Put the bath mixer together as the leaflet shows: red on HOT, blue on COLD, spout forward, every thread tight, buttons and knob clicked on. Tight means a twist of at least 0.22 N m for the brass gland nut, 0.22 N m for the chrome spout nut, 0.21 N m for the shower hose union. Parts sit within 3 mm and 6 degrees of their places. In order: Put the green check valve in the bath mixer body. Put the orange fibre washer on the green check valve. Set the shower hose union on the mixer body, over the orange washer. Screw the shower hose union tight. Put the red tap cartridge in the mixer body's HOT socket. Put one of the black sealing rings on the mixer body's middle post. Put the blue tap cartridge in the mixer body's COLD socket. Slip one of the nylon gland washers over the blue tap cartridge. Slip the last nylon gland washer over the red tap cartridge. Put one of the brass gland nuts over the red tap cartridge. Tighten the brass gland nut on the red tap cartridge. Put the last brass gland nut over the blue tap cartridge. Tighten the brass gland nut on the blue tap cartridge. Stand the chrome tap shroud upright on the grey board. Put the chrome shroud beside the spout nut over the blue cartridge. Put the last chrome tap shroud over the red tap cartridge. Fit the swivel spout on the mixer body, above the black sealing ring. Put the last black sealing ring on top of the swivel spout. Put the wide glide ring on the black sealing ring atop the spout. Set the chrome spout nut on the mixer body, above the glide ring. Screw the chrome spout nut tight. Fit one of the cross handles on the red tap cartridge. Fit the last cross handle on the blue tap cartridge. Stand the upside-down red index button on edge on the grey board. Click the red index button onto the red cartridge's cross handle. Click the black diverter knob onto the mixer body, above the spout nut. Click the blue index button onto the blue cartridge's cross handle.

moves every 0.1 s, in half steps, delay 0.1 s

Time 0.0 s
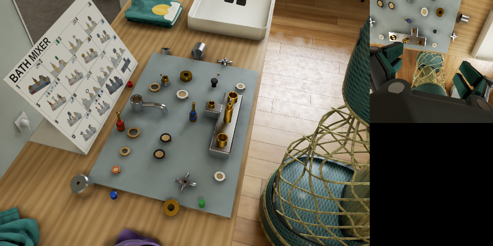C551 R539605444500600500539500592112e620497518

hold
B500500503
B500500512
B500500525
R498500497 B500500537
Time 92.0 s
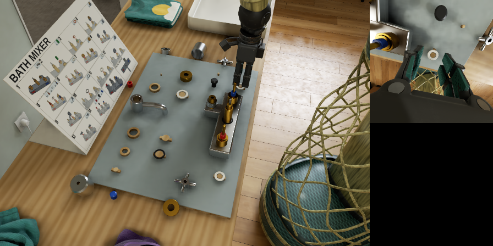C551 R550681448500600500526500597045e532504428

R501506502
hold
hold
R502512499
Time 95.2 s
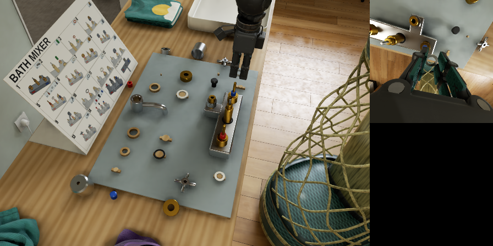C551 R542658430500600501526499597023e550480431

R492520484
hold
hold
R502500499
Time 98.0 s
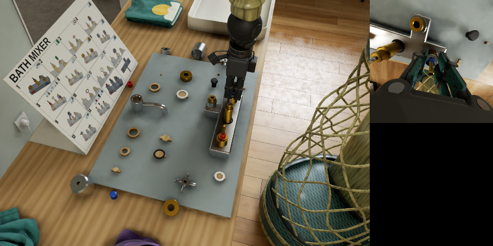C551 R541675426501600499526500597023e539497424

R500508500
R500510500
R500512500
R500500500
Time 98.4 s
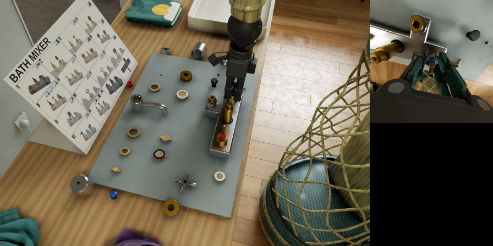C551 R541676426501600500526500597023e539498423

hold
hold
hold
hold
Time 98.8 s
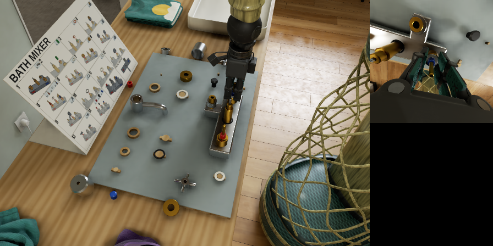C551 R541676426501600499526500597023e539498423

hold
R500500500500500500513
hold
hold
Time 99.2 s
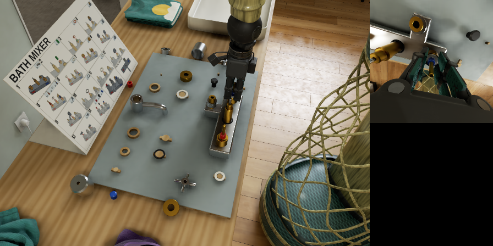C551 R541676426501600499526500597028e539498423

hold
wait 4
R503498501
hold
hold
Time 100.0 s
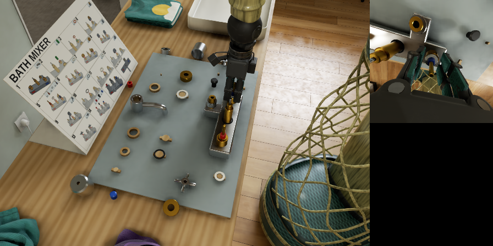C551 R541676427501600499526500597037e539498423

hold
R500490500
R500478500
R500466500
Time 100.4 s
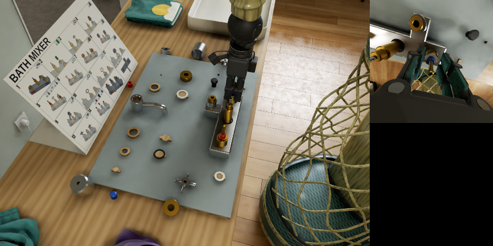C551 R541674427501600499526500597037e539497424

R502456499
R502448499
R500444496500500500508
R494444475
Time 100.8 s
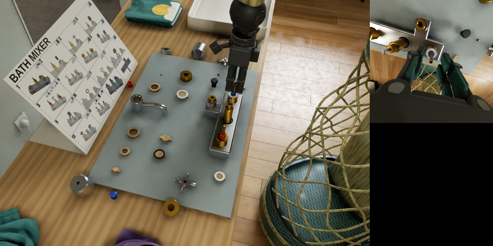C551 R541664426501600499526500597037e544488428

R489446453
R486452429
R482462412
R481480406
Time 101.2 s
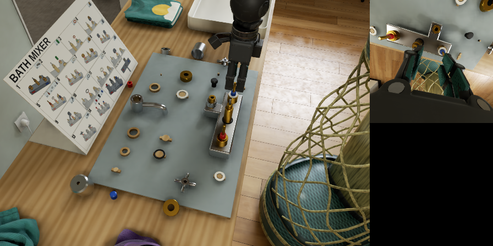C551 R539653415500600500526500597045e554478429

R480496404
R480508404
R480512404
R480514404e499530453
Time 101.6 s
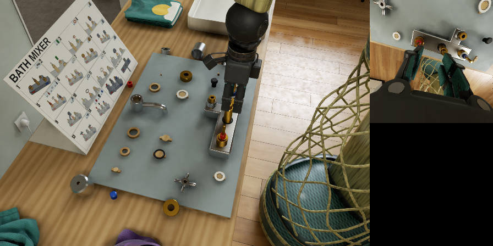C551 R534652394501600500526500597045e558479418

R480516404e499532453
R481524406e498538449
R479534411e495548447
R483554425e478560455
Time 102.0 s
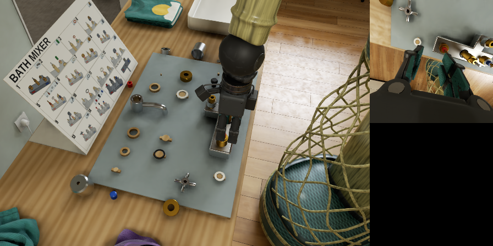C551 R530657373501600500526500597045e558486407

R490574443499500503500e465572463
R493586467e462578470
R496586486e465574475
R499570498e470560483
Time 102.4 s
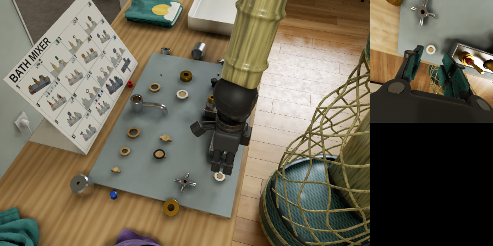C551 R527673362500600501526499597045e552501398

R501548502
R501524502
R501508502
hold
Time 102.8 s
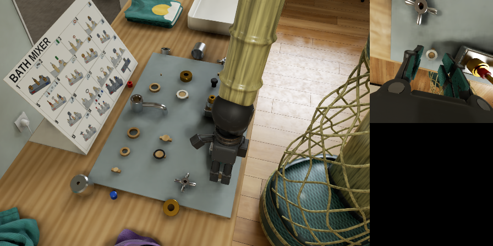C551 R527682362500600500526500597045e548511395

hold
R497512499
R497526499
R500530500
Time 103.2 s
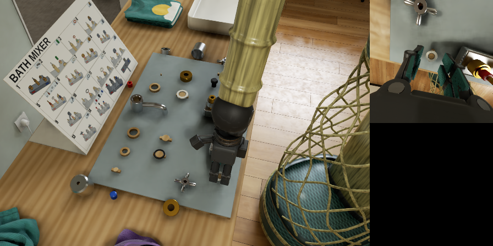C551 R527684362500600500526500597045e548512395

R500524500
hold
hold
R500500500500500500460
